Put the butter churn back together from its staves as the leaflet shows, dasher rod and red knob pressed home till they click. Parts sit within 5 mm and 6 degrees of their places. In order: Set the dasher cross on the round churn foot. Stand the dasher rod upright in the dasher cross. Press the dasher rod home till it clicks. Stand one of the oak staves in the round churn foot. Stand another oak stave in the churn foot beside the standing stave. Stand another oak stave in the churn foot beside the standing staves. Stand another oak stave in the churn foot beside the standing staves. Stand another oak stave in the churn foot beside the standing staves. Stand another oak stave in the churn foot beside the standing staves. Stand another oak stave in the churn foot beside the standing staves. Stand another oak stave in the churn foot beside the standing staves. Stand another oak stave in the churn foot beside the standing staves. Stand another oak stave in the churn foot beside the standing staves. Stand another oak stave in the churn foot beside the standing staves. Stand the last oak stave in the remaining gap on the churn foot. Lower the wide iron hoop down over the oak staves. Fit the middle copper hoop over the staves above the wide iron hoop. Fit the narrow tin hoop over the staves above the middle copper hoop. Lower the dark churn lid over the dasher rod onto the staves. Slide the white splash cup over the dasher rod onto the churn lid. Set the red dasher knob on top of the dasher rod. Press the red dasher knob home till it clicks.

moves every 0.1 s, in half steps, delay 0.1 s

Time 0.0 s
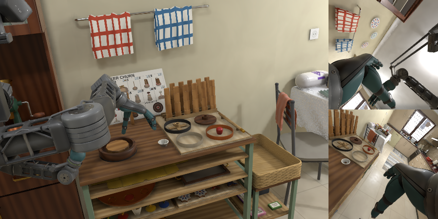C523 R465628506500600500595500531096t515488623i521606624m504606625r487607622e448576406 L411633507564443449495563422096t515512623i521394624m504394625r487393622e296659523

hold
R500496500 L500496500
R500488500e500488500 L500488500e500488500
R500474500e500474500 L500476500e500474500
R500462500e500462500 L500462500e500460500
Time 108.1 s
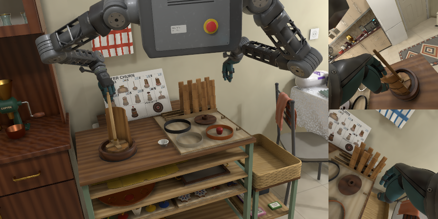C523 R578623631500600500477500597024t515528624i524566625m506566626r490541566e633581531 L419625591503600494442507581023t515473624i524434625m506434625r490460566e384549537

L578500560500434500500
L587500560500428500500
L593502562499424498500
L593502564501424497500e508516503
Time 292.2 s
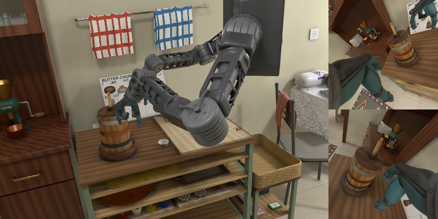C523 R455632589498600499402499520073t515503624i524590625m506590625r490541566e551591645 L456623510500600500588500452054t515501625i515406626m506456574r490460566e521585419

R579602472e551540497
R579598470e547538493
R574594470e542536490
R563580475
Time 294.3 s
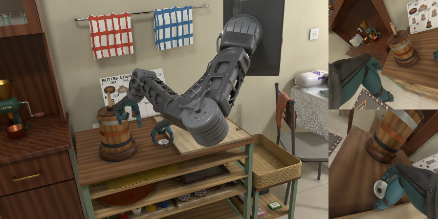C523 R484685580500600500402500520073t515503624i524590625m506590625r490541566e568608638 L456623510500600500588500452054t515501625i515406626m506456574r490460566e521585419

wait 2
Rt500505500i500494500m500495500
hold
Rt500505500i500494500m500495500
Rt500504500i500494500m500495500
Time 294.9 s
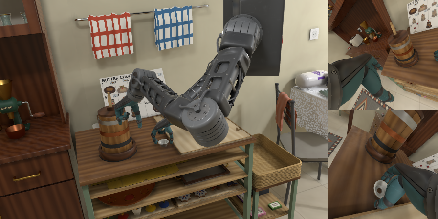C523 R484684580500600500402500520064t515507624i524585625m506586625r490541566e568608638 L456623510500600500588500452054t515501625i515406626m506456574r490460566e521585419

Rt500504500i500494500m500495500
Rt500504500i500495500m500495500
Rt500504500i500495500m500495500
Rt500504500i500495500m500495500
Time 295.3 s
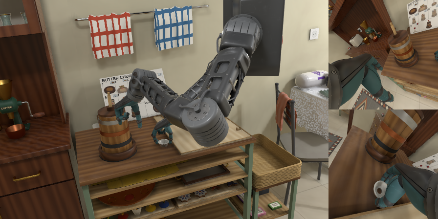C523 R484684580500600500402500520053t515512624i524578625m506580626r490541566e568608638 L456623510500600500588500452054t515501625i515406626m506456574r490460566e521585419

Rt500499500i499500500m500495500
Rt500501500i499500500m500499500
Rt500506500i500498500m500499499
Rt500511499i500495500m500497499r500500497
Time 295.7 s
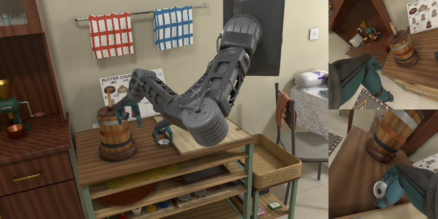C523 R484684580500600500402500520051t515511625i523577625m506577626r490541566e568608638 L456623510500600500588500452054t515501625i515406626m506456574r490460566e521585419

R500496500t500513499i500494500m500495499
R498474501m500494499r500500497
R494446501t501512499i499493499m500492499r500500497
R481414502
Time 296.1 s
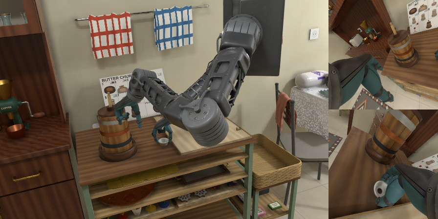C523 R484681579500600500402500520048t515514625i524576626m506577625r490541562e568608639 L456623510500600500588500452054t515501625i515406626m506456574r490460566e521585419

R466394502r500500497e471472519
R451382502e456466515
R442378502t501513498r500501497e449464509
R440378502e446464502
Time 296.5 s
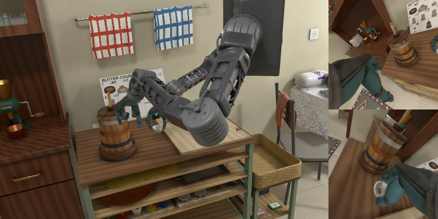C523 R477660580500600500402500520047t515513625i524575626m506576626r490541559e564603643 L456623510500600500588500452054t515501625i515406626m506456574r490460566e521585419

R437378501e445462498
R438380503r500501498e443460494
R438380503e441458491
R436380504e442454486
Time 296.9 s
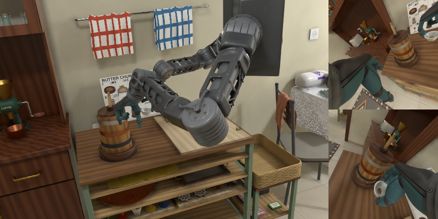C523 R464635581500600500402500520047t516514624i524576626m506576626r490542556e553595643 L456623510500600500588500452054t515501625i515406626m506456574r490460566e521585419

R434380503e439450481
R423388503e436446473
R412400504
R401418504
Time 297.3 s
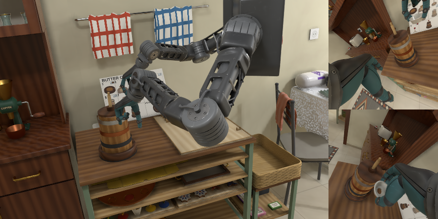C523 R450612581500600500402500520047t516514624i524576626m506576626r490542556e541585639 L456623510500600500588500452054t515501625i515406626m506456574r490460566e521585419

R401438504
R416460502
R437476501
R466490502
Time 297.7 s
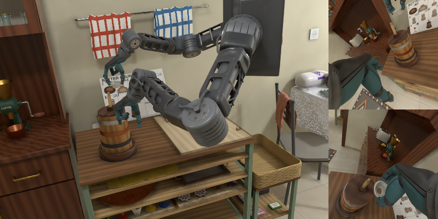C523 R432600582500600500402500520047t516514624i524576626m506576626r490542556e529575630 L456623510500600500588500452054t515501625i515406626m506456574r490460566e521585419

hold
hold
hold
hold
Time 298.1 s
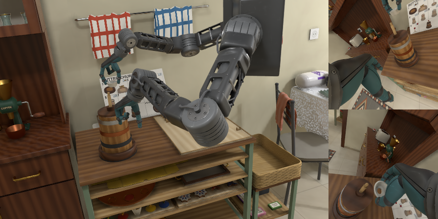C523 R429600583500600500402500520047t516514624i524576626m506576626r490542556e527573627 L456623510500600500588500452054t515501625i515406626m506456574r490460566e521585419

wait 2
R490500478502500499500
R483502455
R479504442502500499500
R482512453504500498500
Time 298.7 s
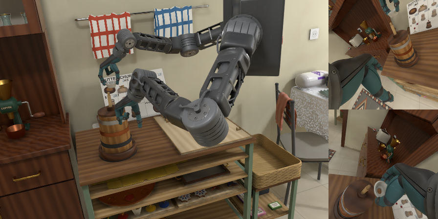C523 R427600578500600501402500520047t516514624i524576626m506576626r490542556e525572623 L456623510500600500588500452054t515501625i515406626m506456574r490460566e521585419

R488518473
R495522489t499513499r500501500
R499522498e501502502
R500520500
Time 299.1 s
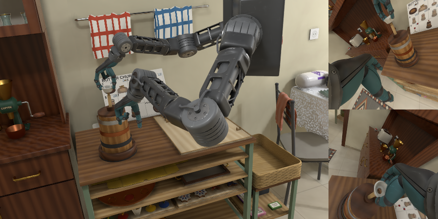C523 R424603572501600502402501520047t515514624i524575626m506576626r490543556e522571617 L456623510500600500588500452054t515501625i515406626m506456574r490460566e521585419

R500518500
R500520500
R500520500
R500522500
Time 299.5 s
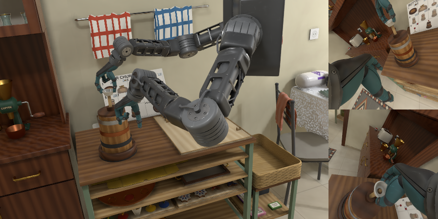C523 R424607572501600502402500520047t514514624i524575625m506576626r490543556e523572617 L456623510500600500588500452054t515501625i515406626m506456574r490460566e521585419

R500532500t502513499m500493498
R500544500
R500546500
R502538499
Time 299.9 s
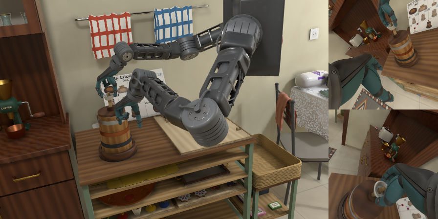C523 R424614572501600502402500520047t515513625i524575625m506576626r490543556e524575617 L456623510500600500588500452054t515501625i515406626m506456574r490460566e521585419

R500528500
R500520500
R500518500
R500516500
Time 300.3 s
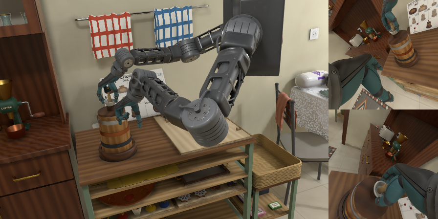C523 R424620572501600502402500520047t516513625i524575625m506576626r490543556e525578616 L456623510500600500588500452054t515501625i515406626m506456574r490460566e521585419

hold
Rt499513498i499493499m500493498
Ri499493499m500492498
Rt499508499i500494499m500492499
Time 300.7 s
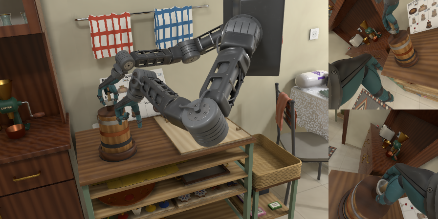C523 R425622572501600502402500520037t516520624i523571625m507573625r490543556e525578615 L456623510500600500588500452054t515501625i515406626m506456574r490460566e521585419

Rt500508499
R500500500t500509499
hold
R500504500
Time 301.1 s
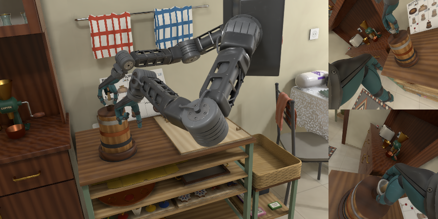C523 R424622572501600502402500520035t515520624i524569625m507571625r490543556e525578615 L456623510500600500588500452054t515501625i515406626m506456574r490460566e521585419

R500508500
R500510500
R500510500
hold
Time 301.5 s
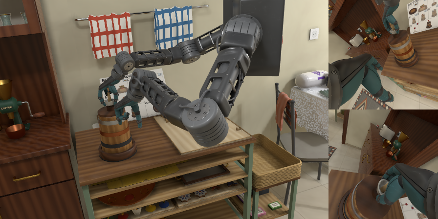C523 R424623572501600502402500520035t515520624i524569625m507571625r490543556e525579615 L456623510500600500588500452054t515501625i515406626m506456574r490460566e521585419

hold
hold
Rt500507499i499497500m500495499
R500498500t500502500i500499500m500498500
Rt500499500i500501500m500501500
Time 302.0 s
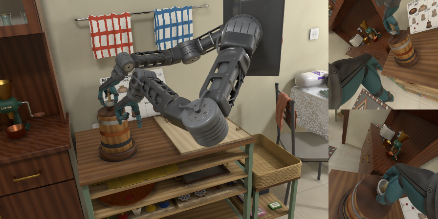C523 R424624572501600502402500520035t515520624i523569625m507571625r490543556e525579615 L456623510500600500588500452054t515501625i515406626m506456574r490460566e521585419

Rt500497500i500503500m500503500
Rt500495500i500505500m500505500
Rt500486500i500516500m500516499r500498504
Rt500488500m500513499r500497506
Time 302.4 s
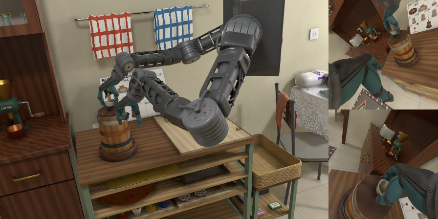C523 R424624572501600502402500520042t515517624i524572625m507574626r490543556e525579615 L456623510500600500588500452054t515501625i515406626m506456574r490460566e521585419

Rt500493500i500510500r500497507
Rr500499506
hold
R500486500
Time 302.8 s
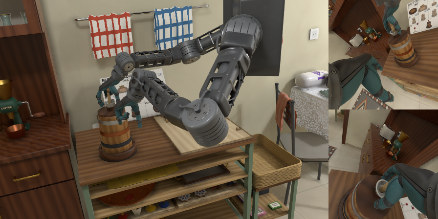C523 R424624572501600502402500520066t515506624i524587625m507587625r490540564e525579615 L456623510500600500588500452054t515501625i515406626m506456574r490460566e521585419

R500460500r500500501
R500428500
R503408501e487462515
R517412504499492498500
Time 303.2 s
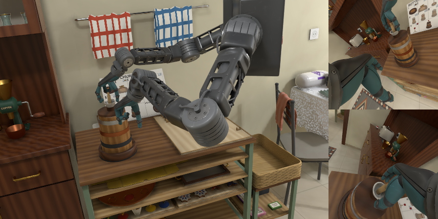C523 R424617572501600502402500520067t515506624i524587625m507587625r490540566e525577616 L456623510500600500588500452054t515501625i515406626m506456574r490460566e521585419

R536436508499482498500
R568470516499470498500
R598498520500456500500
R620522526500446500500
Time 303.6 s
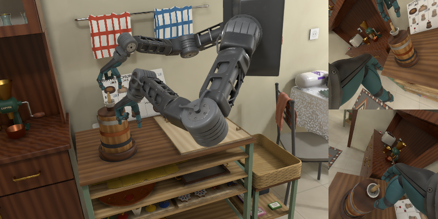C523 R432603573501600502400501509067t515506625i524587625m507587625r490540566e526574625 L456623510500600500588500452054t515501625i515406626m506456574r490460566e521585419

R628542527499444498500e590540605
R627556525497444499500e597532597
R624562524497444499500
R622566525499444498500
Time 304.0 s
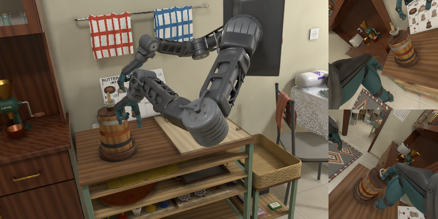C523 R456610578499600502404500472067t515506625i524587625m507587625r490540566e544582646 L456623510500600500588500452054t515501625i515406626m506456574r490460566e521585419

R622568525499444498500
R622568525499446498500
R622568525498446496500
R622568525498444496500
